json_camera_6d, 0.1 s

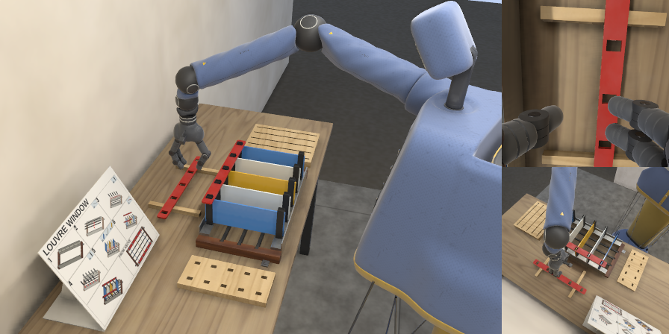R -224 -13 1952, -2 83 55, -96 -16 21, 44, tips 0 -34 176, 15 32 178, -15 32 178. Base. Camera 1213, 3 -83 -55
{"arm": {"position": [-0.224, -0.013, 1.952], "rotation": [-0.267, 0.531, -0.804, -0.963, -0.162, 0.213], "gripper": 0.044, "thumb": [0.000, -0.034, 0.176], "index": [0.015, 0.032, 0.178], "middle": [-0.015, 0.032, 0.178]}, "base": [0.000, 0.000, 0.000]}

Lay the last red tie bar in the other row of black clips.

{"arm": {"position": [-0.252, 0.004, 1.982], "rotation": [-0.266, 0.527, -0.807, -0.963, -0.171, 0.207], "gripper": 0.044, "thumb": [0.000, -0.034, 0.176], "index": [0.015, 0.032, 0.178], "middle": [-0.015, 0.032, 0.178]}, "base": [0.000, 0.000, 0.000]}
